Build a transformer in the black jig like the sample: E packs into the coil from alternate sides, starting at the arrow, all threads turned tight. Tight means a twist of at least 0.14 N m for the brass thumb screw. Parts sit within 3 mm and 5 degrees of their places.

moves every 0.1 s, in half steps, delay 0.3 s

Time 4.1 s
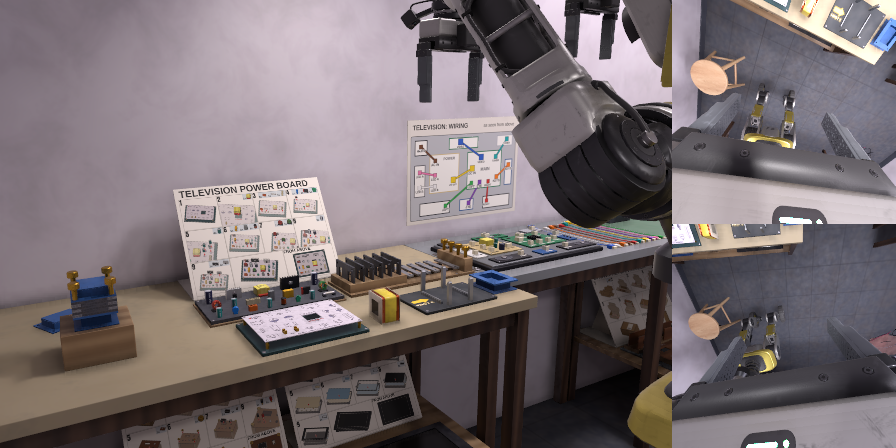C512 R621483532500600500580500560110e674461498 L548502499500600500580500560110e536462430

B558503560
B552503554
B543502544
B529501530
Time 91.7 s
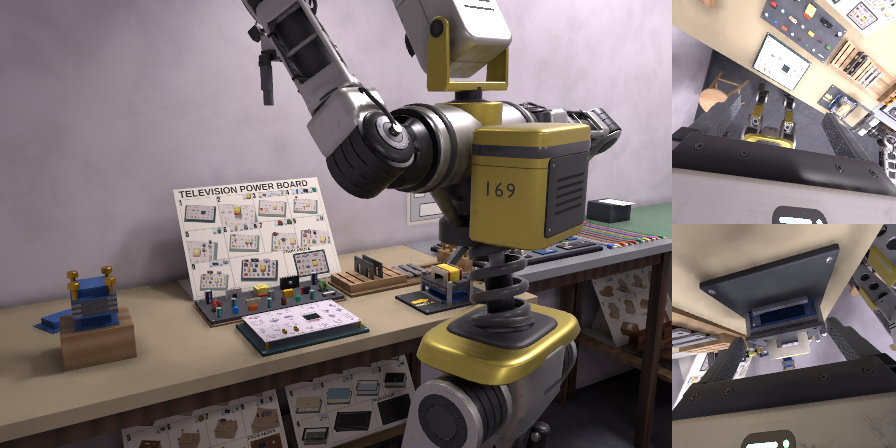C512 R577609586433566466545500411110e644521564 L478502542500600500570500571110e477461471

R513510506520500457500
R515510507523500449500
R515510510526500446500
R515510510526500446500
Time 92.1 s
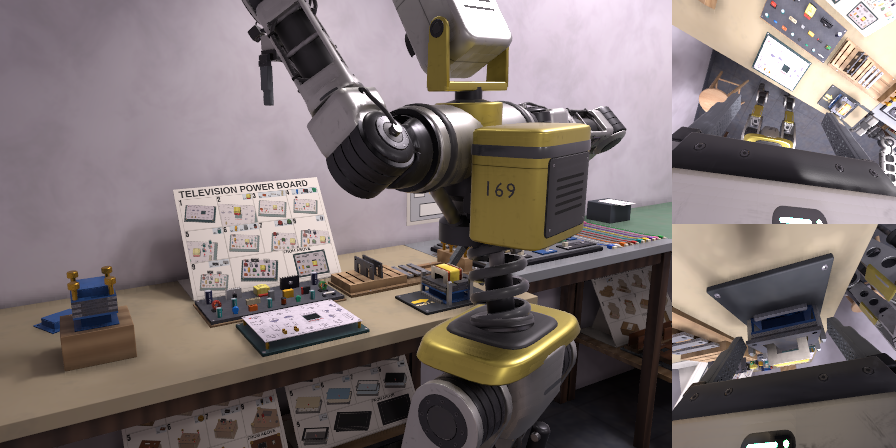C512 R579611586449582473545499411110e646519562 L478502542500600500570500571110e477461471

R517508511526500449500
R517506511522500456500
R514504508518500465500
R509504505510500478500
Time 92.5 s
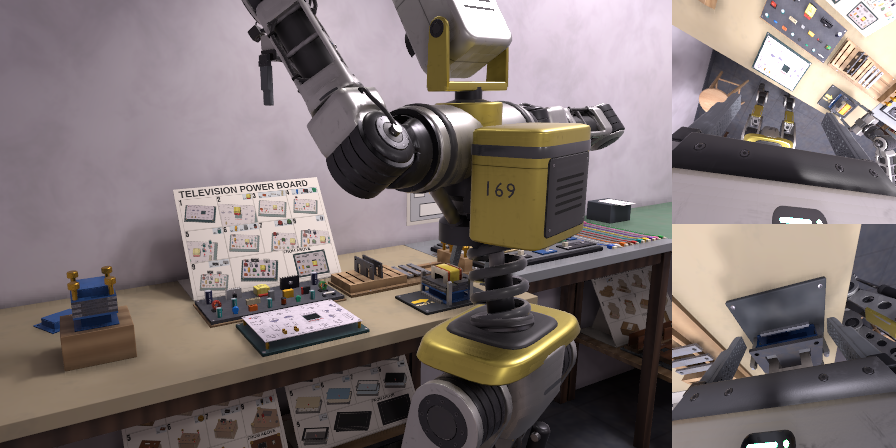C512 R581612588479597488545499411110e645518563 L478502542500600500570500571110e477461471

R502508501505500491460
R500508500
hold
hold
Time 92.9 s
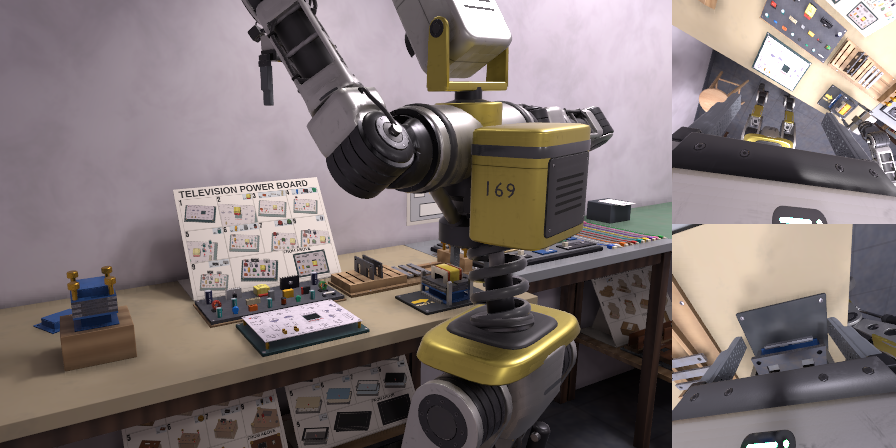C512 R584613589500600500546500411110e641519567 L478502542500600500570500571110e477461471

R500500500
R493500497
R483500492
R476500488
R476500488
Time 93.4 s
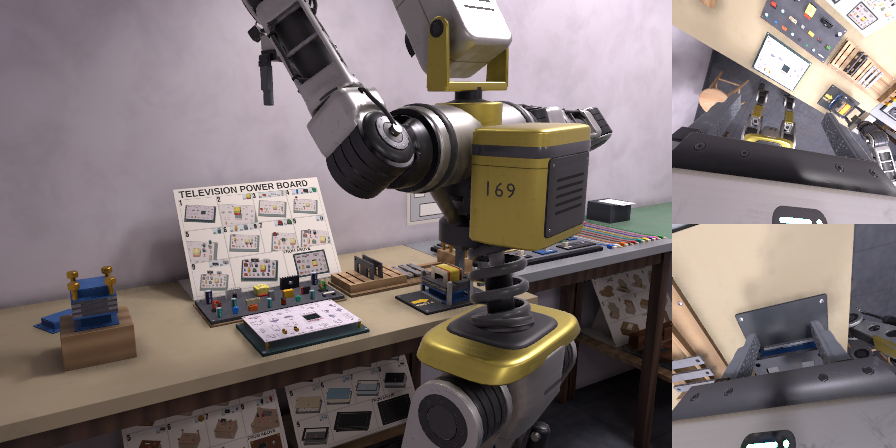C512 R583614589500600500545500411070e640520568 L478502542500600500570500571110e477461471

R481500492
R487500494
R493500497
hold
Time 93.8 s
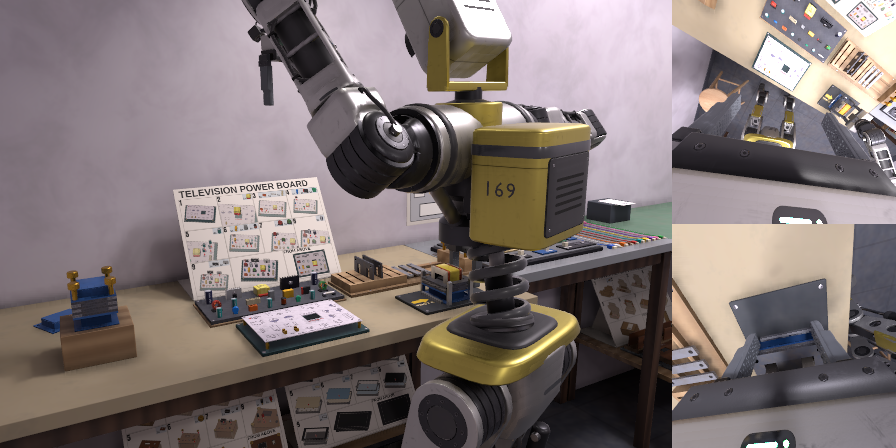C512 R579614586500600500546500411070e638521570 L478502542500600500570500571110e477461471

R498500499500500500500
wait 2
R502484501
R505456507
R507432516500512500500
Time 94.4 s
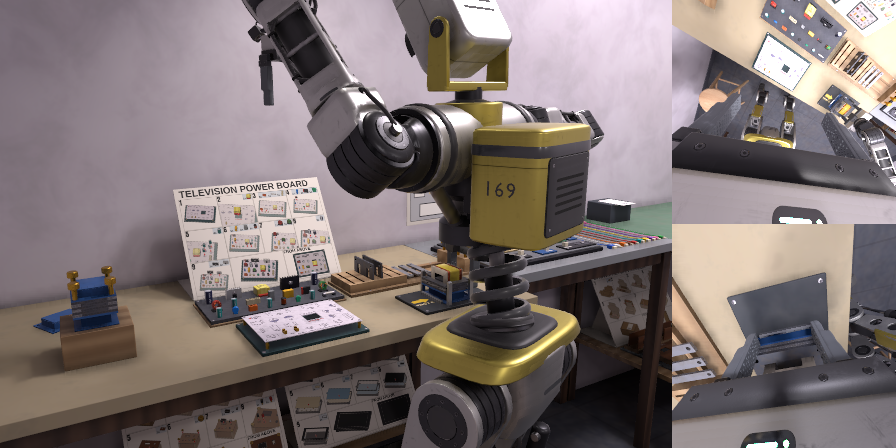C512 R578614586500600500545500411070e637521570 L478502542500600500570500571110e477461471

R507420526500532500500
R498440537500560500500
R486478546500586500500
R478508549498602499500
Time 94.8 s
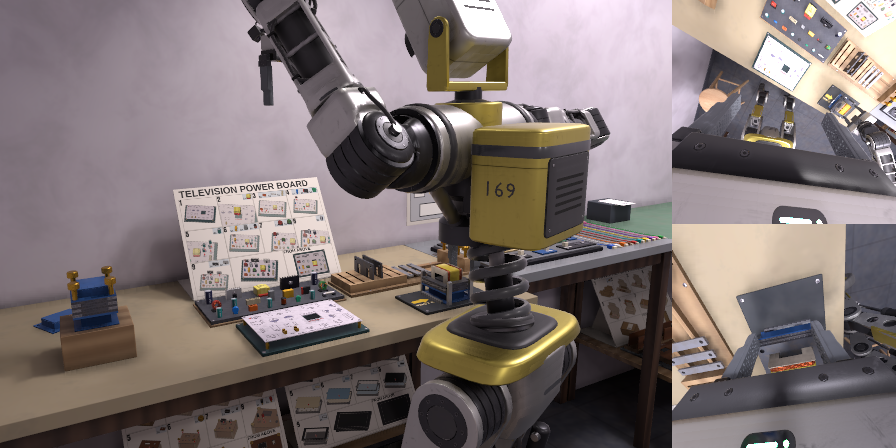C512 R579606588500600500543500410070e640519568 L478502542500600500570500571110e477461471

R477516551500608500540
R478516549500608500500
R477514548500606500500
R475514550500606500500
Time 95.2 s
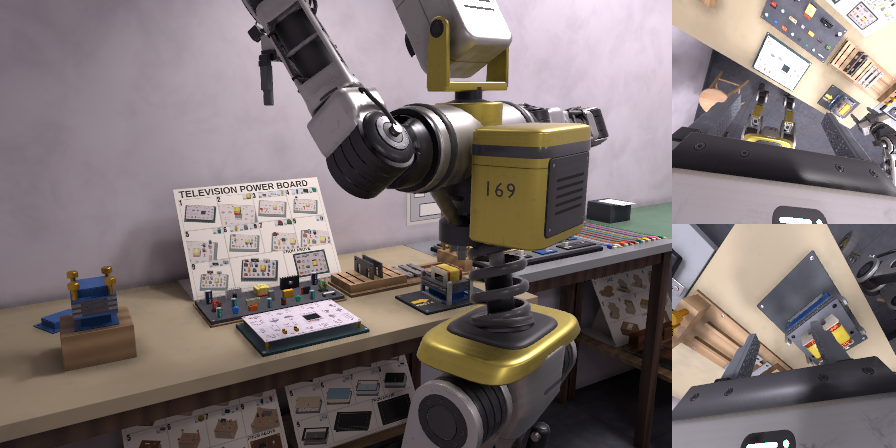C512 R576599596500600500487500401070e638519569 L478502542500600500570500571110e477461471

R475514550500608500500
R477514551501608498500e460510527
R478514549501606498500e459506526
R475514550503606500500
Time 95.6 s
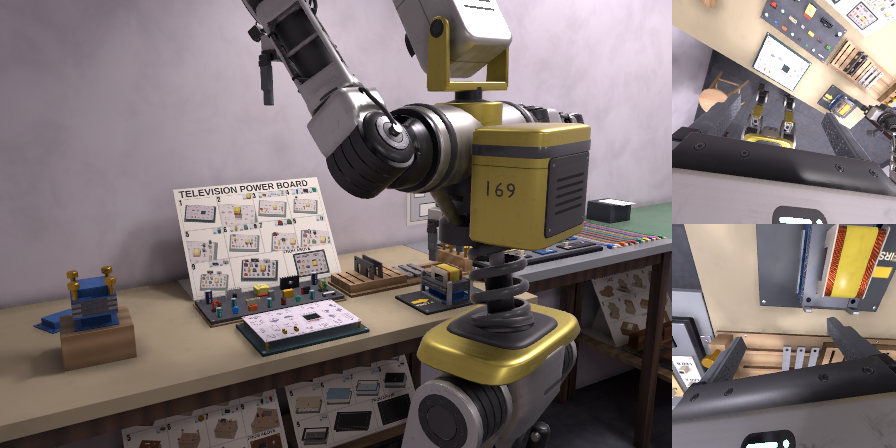C512 R571602607500600499421499439110e631522575 L478502542500600500570500571110e477461471

R477514548502608501500
R477514548500608500500
R478514549500606500500
R479514545500594500500
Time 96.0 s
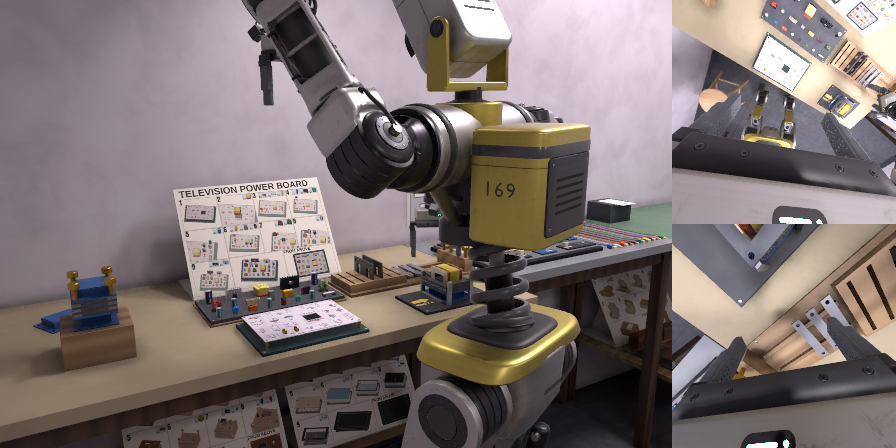C512 R566605617500600500401500513110e622525580 L478502542500600500570500571110e477461471

R482510535500576500500
R491506521501548498500
R495502509501520498500
hold
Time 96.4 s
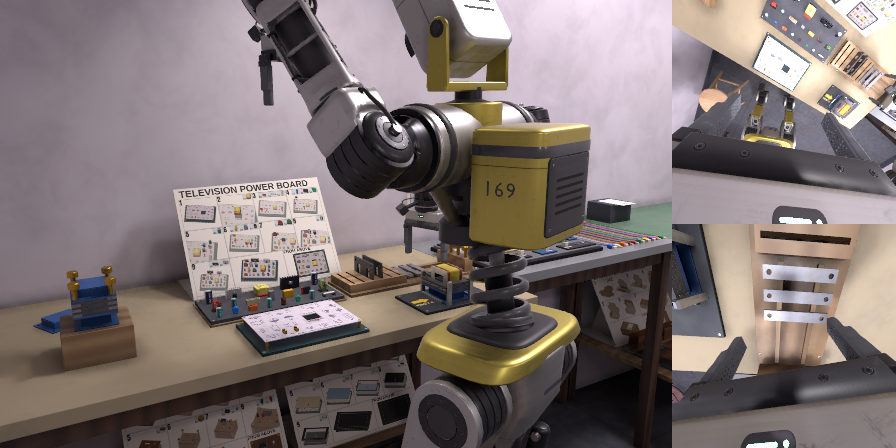C512 R561608627500600499437500577110e613528584 L478502542500600500570500571110e477461471

R500500500
hold
R502510501
R500528500e490502502
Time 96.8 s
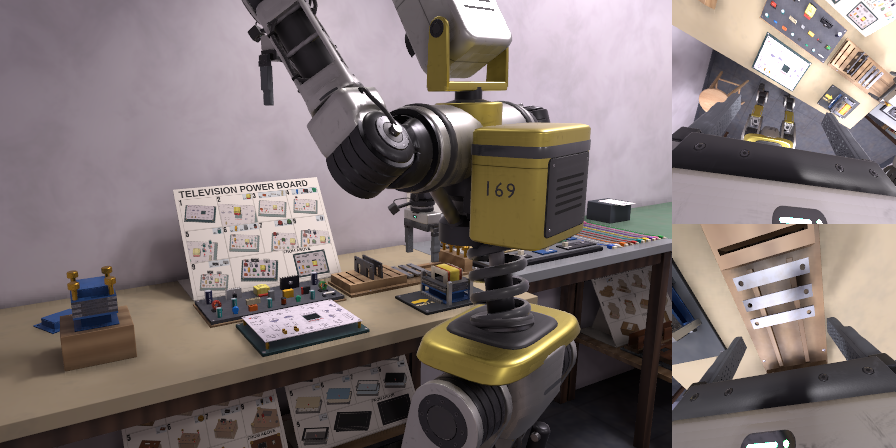C512 R559609630500600500455501589110e609529585 L478502542500600500570500571110e477461471

R501540498
R500540500502500501500
R500528500
R500512500
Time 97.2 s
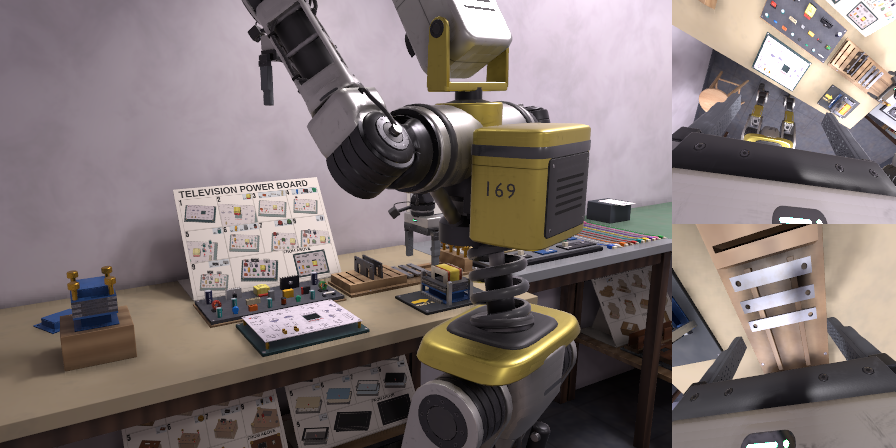C512 R559613630501600500455500589110e609530585 L478502542500600500570500571110e477461471

hold
R502500501500500500476
hold
hold
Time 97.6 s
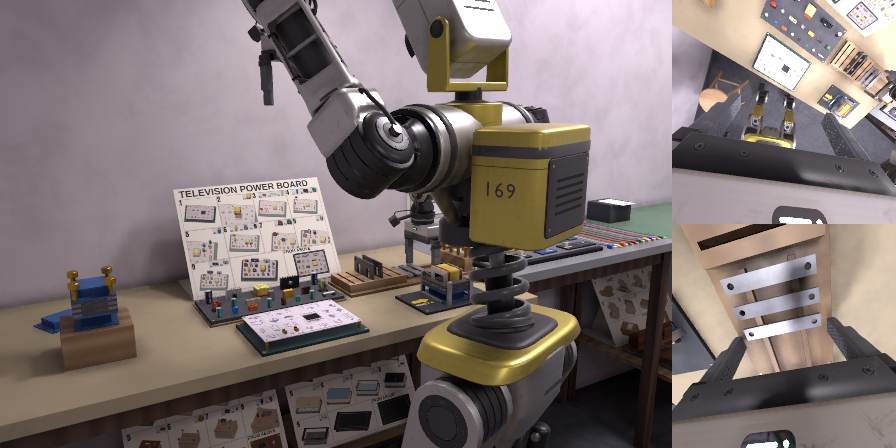C512 R559618630500600500455500589110e607532585 L478502542500600500570500571110e477461471

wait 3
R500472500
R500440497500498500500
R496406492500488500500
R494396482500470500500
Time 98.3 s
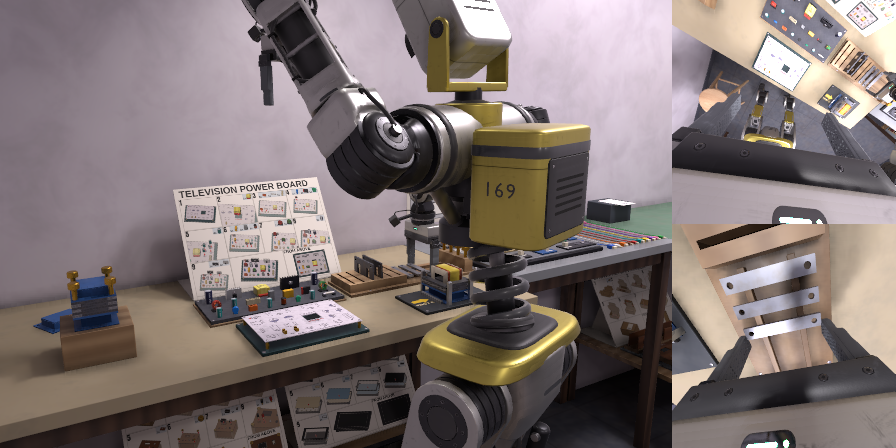C512 R560618630500600500455500589095e607532585 L478502542500600500570500571110e477461471

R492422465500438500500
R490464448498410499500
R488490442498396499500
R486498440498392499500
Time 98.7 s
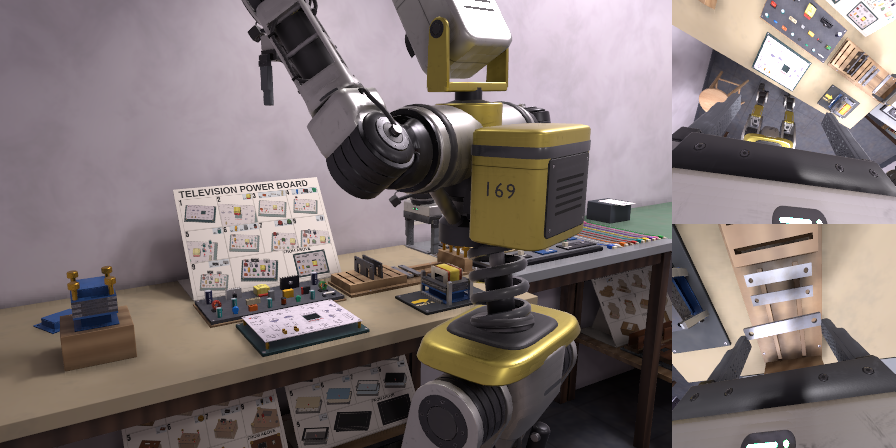C512 R559598627500600501441499581095e615524584 L478502542500600500570500571110e477462471

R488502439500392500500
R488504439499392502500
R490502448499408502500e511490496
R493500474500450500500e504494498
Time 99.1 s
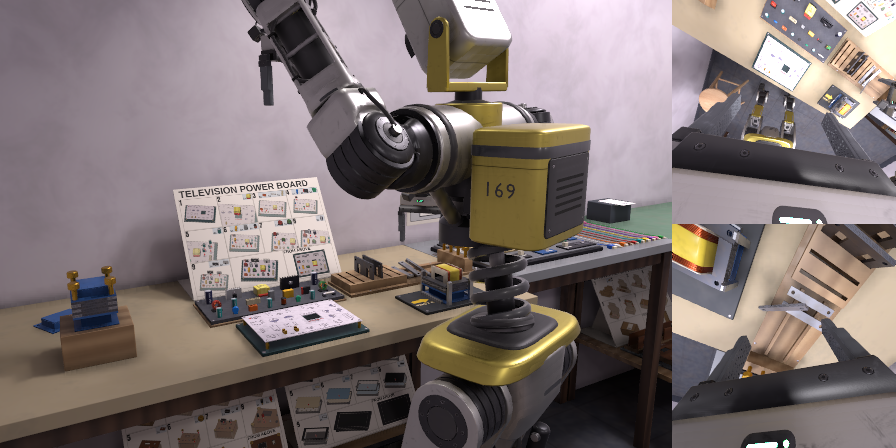C512 R557596617500600500404500528087e618524582 L478502542500600500570500571110e477462471

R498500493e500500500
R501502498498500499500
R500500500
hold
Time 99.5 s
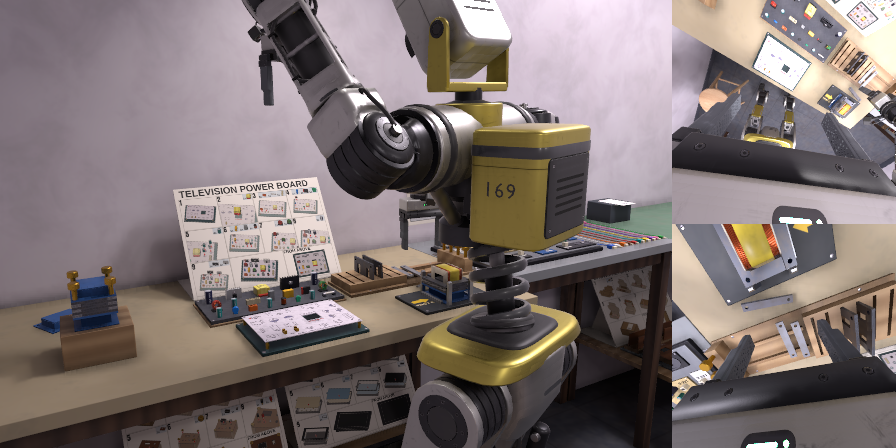C512 R555596607499600501406500467086e621523581 L478502542500600500570500571110e477462471

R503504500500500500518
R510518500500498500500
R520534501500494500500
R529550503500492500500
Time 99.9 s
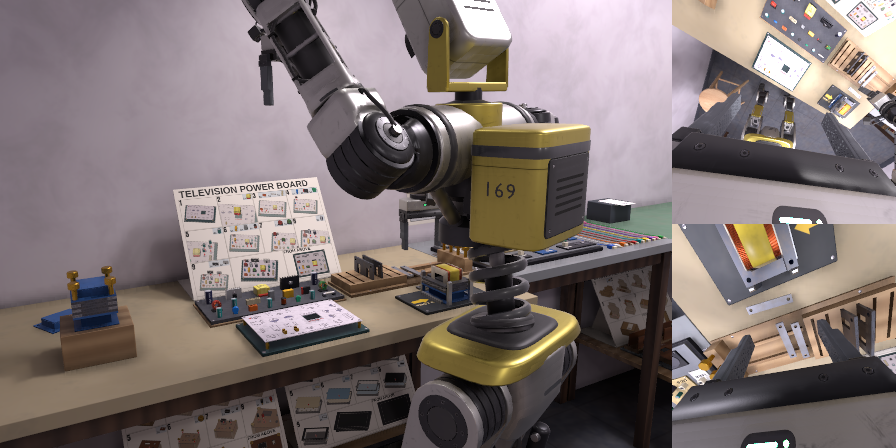C512 R555596607500600500406500467086e620523581 L478502542500600500570500571110e477462471

R532556502500492500500
R522552502
R512538502500498500500
R503520500
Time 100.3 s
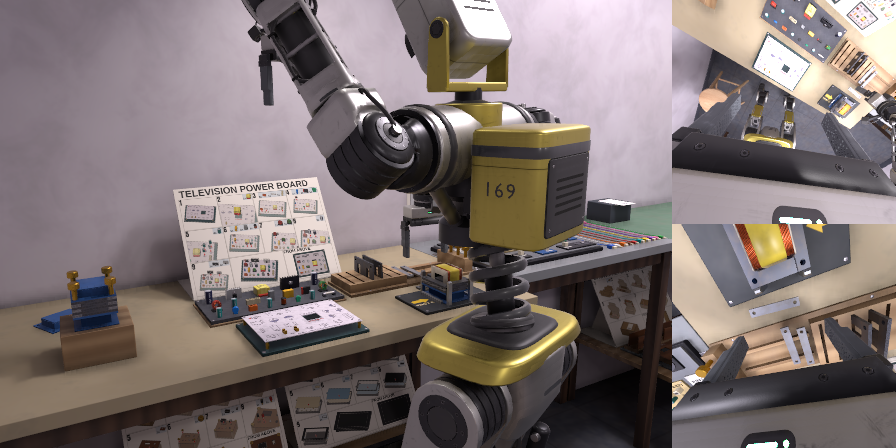C512 R559603607500600500407500463104e622524581 L478502542500600500570500571110e477462471

hold
hold
R500502500
R499518502
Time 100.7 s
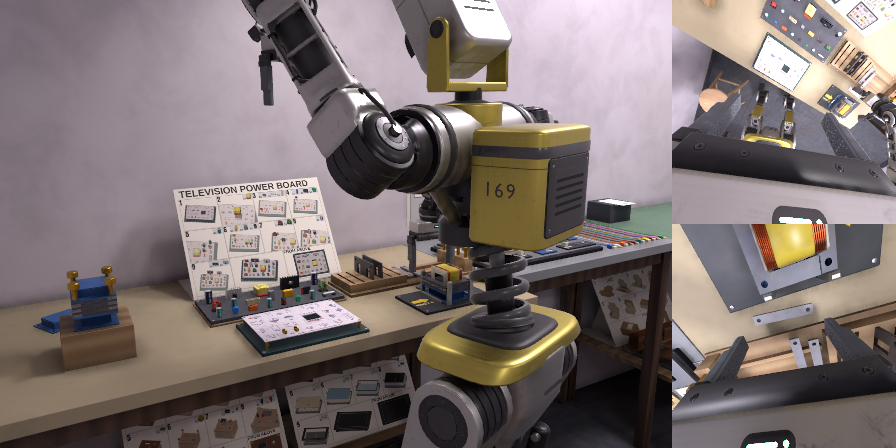C512 R562611607500600500408500461104e622526580 L478502542500600500570500571110e477462471

R500534500
R500540500
R500536500
R500530500
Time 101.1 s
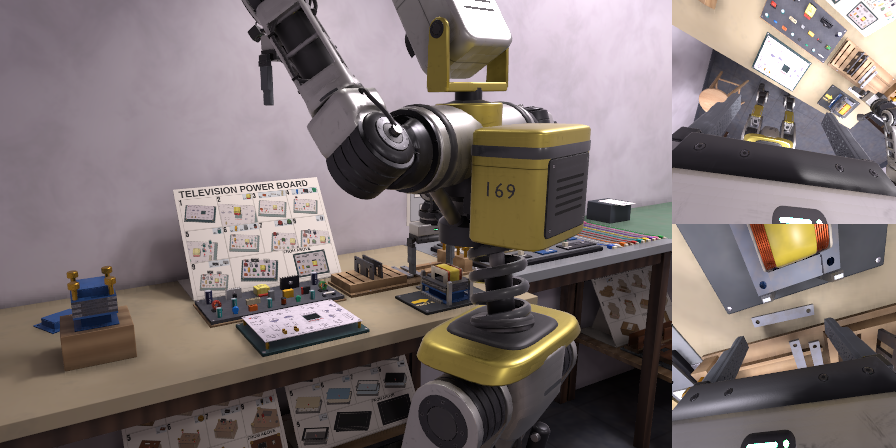C512 R562613607500600500408500461104e621526581 L478502542500600500570500571110e477462471

R500526500
R500516500
hold
hold
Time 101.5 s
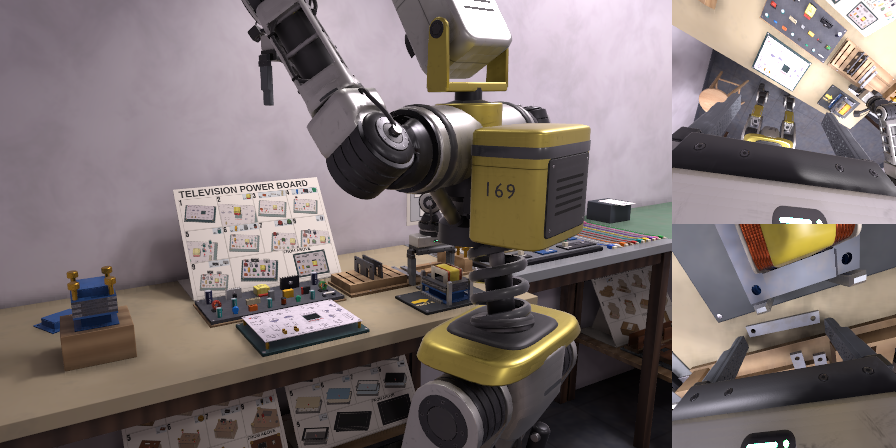C512 R562621607500600500408500461104e619529581 L478502542500600500570500571110e477462471

R500500500500500500482
hold
hold
hold
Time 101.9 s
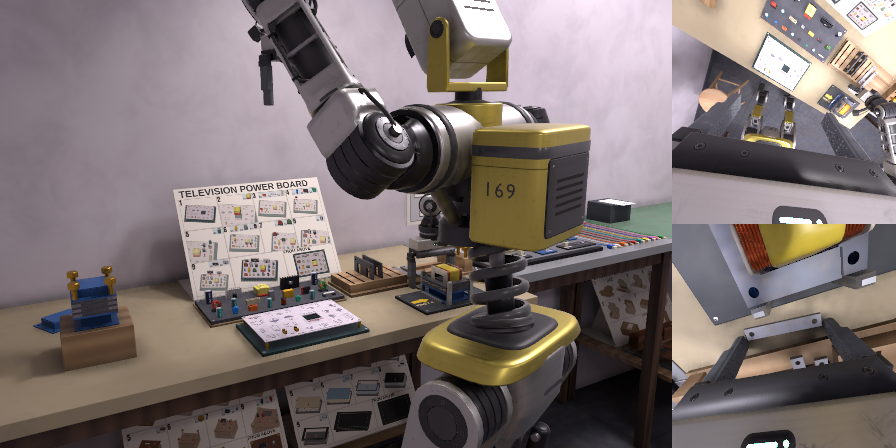C512 R562622607500600500408500461095e618530582 L478502542500600500570500571110e477462471

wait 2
R500470500
R500438500
R498402499500498500500
R498386493500490500500
R493392477500464500500
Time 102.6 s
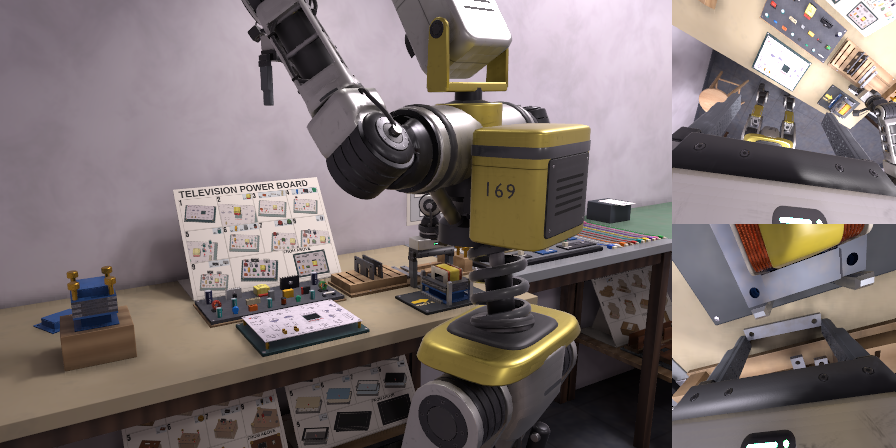C512 R562618607500600500408500461095e620528581 L478502542500600500570500571110e477462471

R490414458498440499500
R489444447498426499500
R488468444500420500500
R488486444500418500500
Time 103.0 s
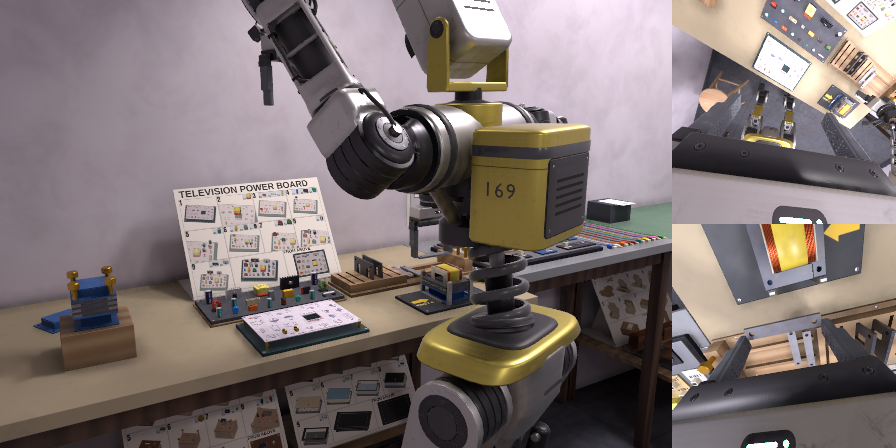C512 R561598605500600501413500451095e626523579 L478502542500600500570500571110e477462471

R486494445498418499500
R486500445497420500500e499494504
R488504444499420502500
R488508444500420500500
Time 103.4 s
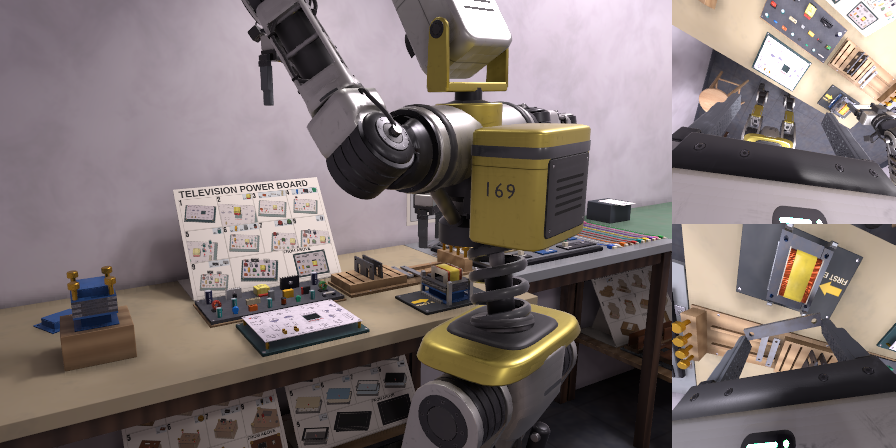C512 R559590594500600501453501412095e628522577 L478502542500600500570500571110e477462471

R490516446500422500500
R490532456500436500500
R492548468498454499500
R495554483498476499500
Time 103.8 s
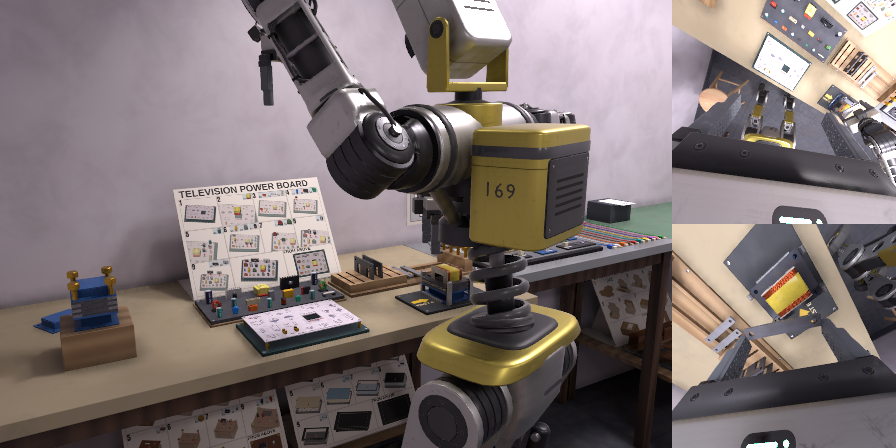C512 R557591582500600500511500401095e628521578 L478502542500600500570500571110e477462471

R499550494499492502500
R500532500
hold
hold
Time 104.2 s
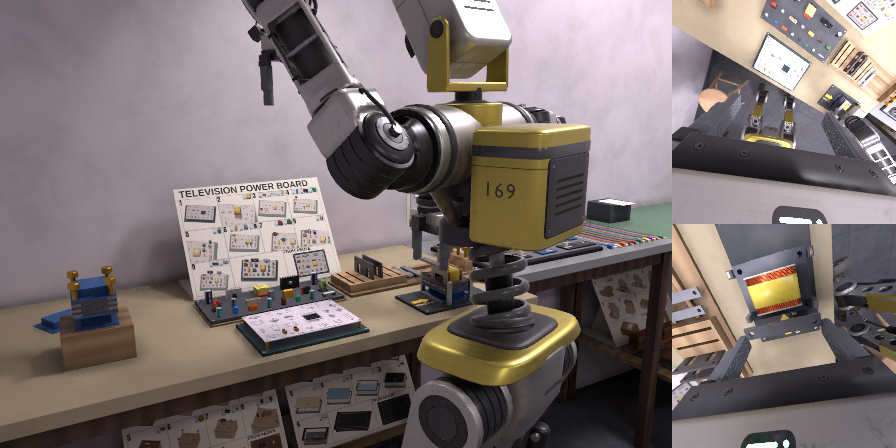C512 R555600575501600500545500411095e624524579 L478502542500600500570500571110e478462471

hold
hold
R504510501
R504522501
R504528501
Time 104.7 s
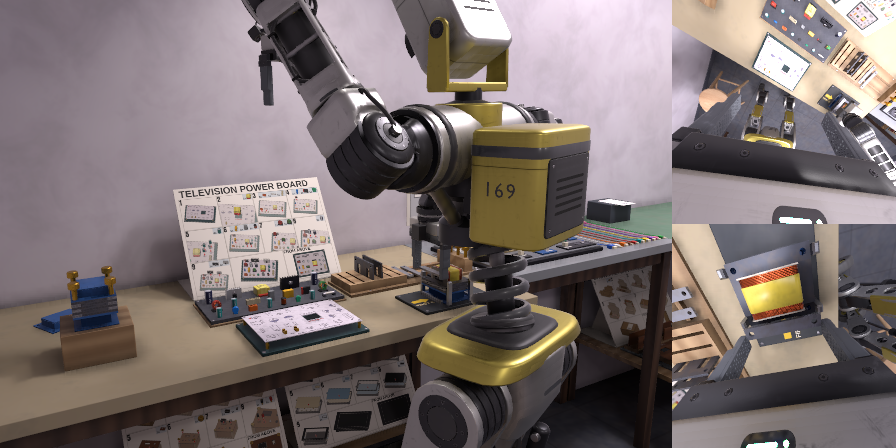C512 R555604575500600500545500411095e624525580 L478502542500600500570500571110e477462471

R502524501
R500516500
hold
hold
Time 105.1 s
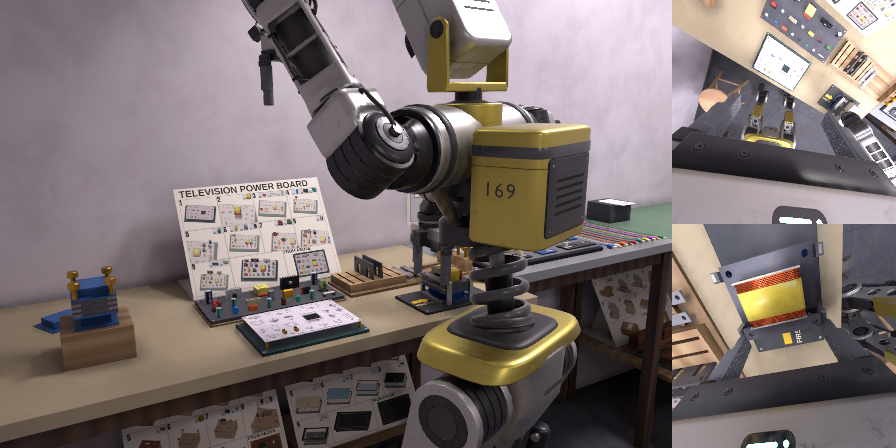C512 R556608575500600500545500411095e623526580 L478502542500600500570500571110e477462471

hold
R500500500500500500515
hold
hold
hold
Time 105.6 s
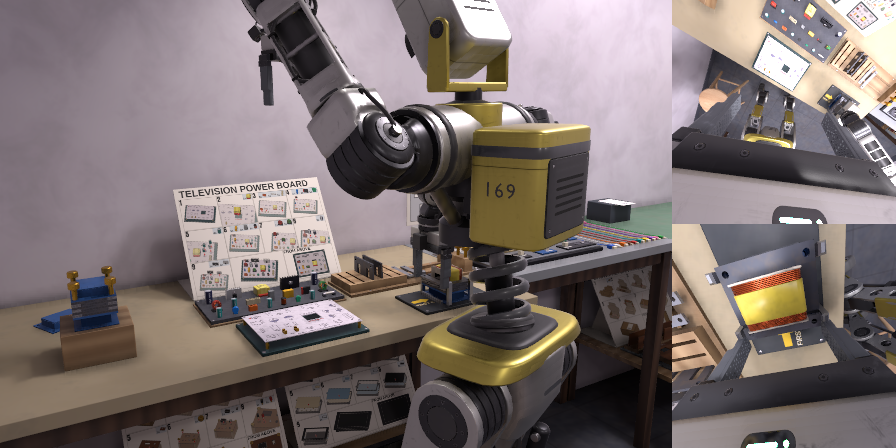C512 R556609575500600500545500411095e623527580 L478502542500600500570500571110e477462471

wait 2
R497478500
R492454504
R477444522497500510500
R460450543490500522500
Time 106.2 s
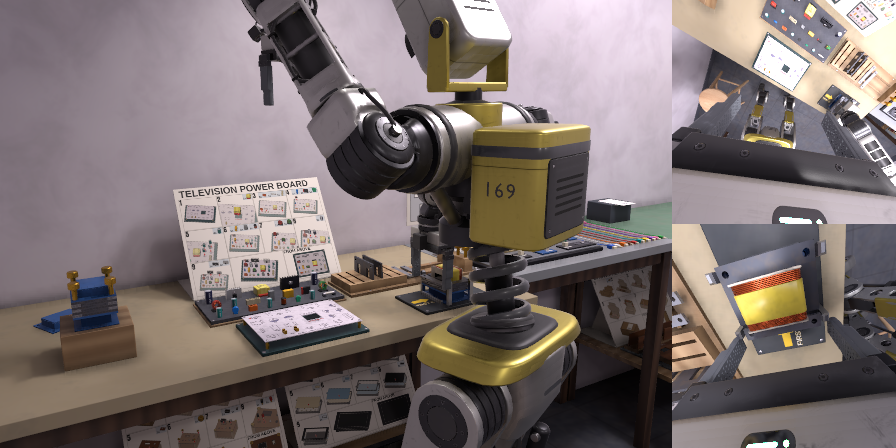C512 R556608575500600500545500411110e623526580 L478502542500600500570500571110e477462471

R444472566484500533500
R432492581480500541500
R428504589478500544500e476504514
R429502592478500546500
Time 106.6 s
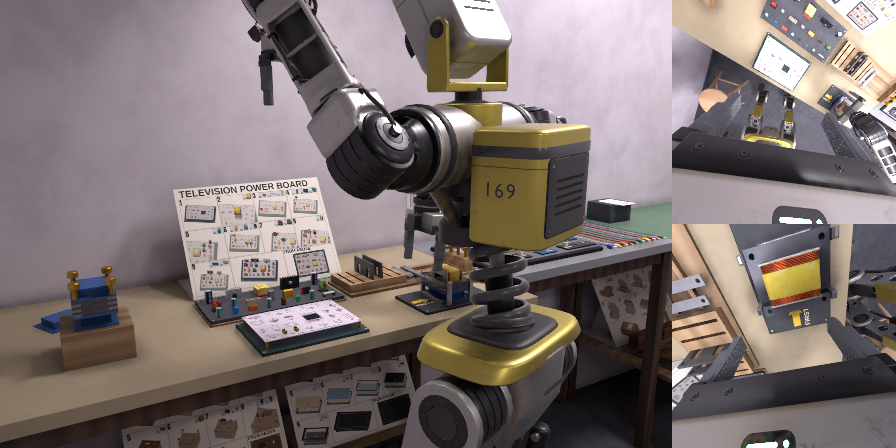C512 R550598581489599494545500411110e625524579 L478502542500600500570500571110e477462471

R429500592481500546500
R434502585482500545500
R449502567485500534500
R464500545491500524500
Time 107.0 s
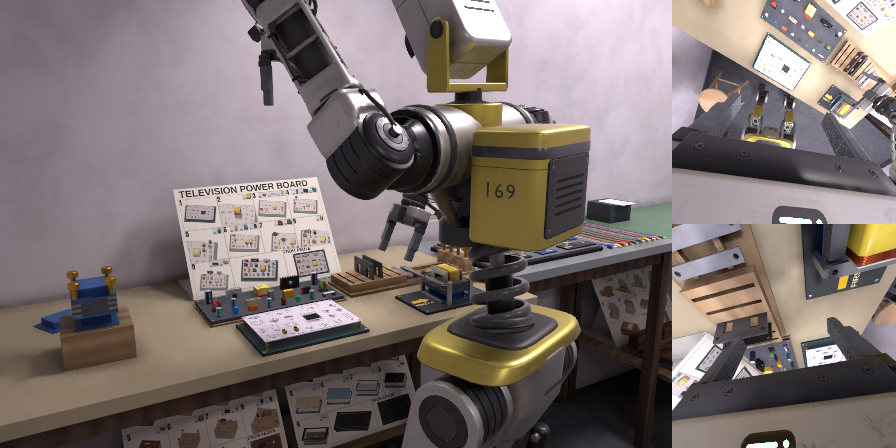C512 R534598599459589478545499411110e620525582 L478502542500600500570500571110e477462471

R481500521494500513500
hold
hold
hold
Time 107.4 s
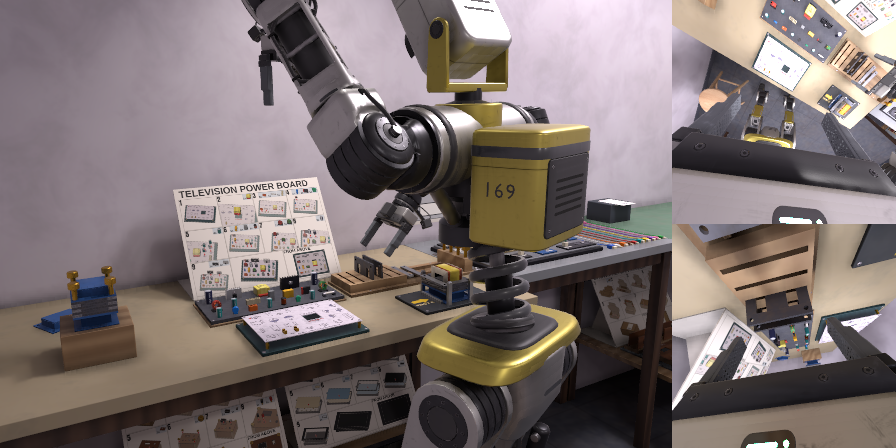C512 R524598612441575470546500411110e609532585 L478502542500600500570500571110e478462471

hold
R500518500503500497500
R497536500503500493500
R497544497503500493500
R497540500502502494500
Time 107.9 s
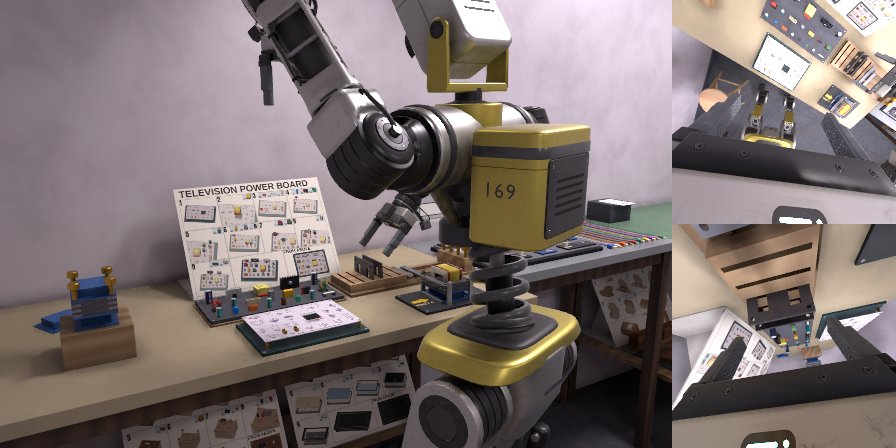C512 R524598612440574469545500411110e608533585 L478502542500600500570500571110e478462471

R500524500
R500508500501500498500
hold
hold
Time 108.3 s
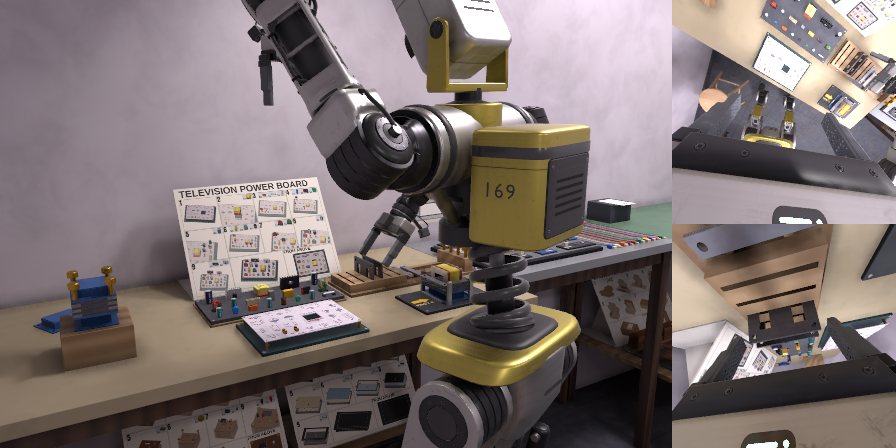C512 R523606612443577471545500411110e605536585 L478502542500600500570500571110e478462471

R500500500500500500476
hold
R500500500
hold
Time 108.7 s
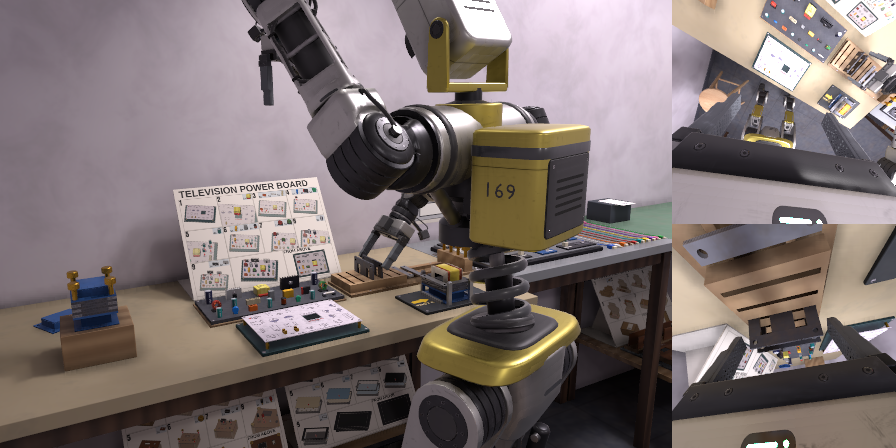C512 R523607612444578472545500411110e605536585 L478502542500600500570500571110e478462471

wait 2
R500476500
R500448500
R501414496503500497500
R504402485505500491500
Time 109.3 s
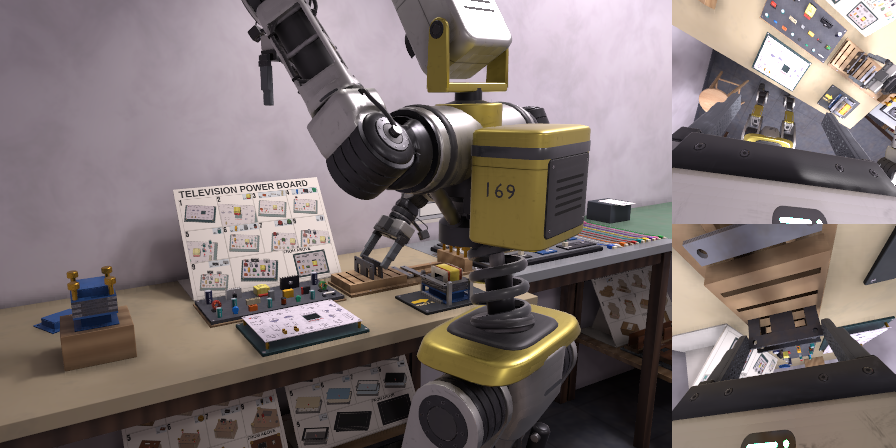C512 R523607612444578472545500411096e605536585 L478502542500600500570500571110e478462471

R512430466513498472500
R523474446520498452500
R527502437525500443500e489464507
R527512437526502442500e470470512
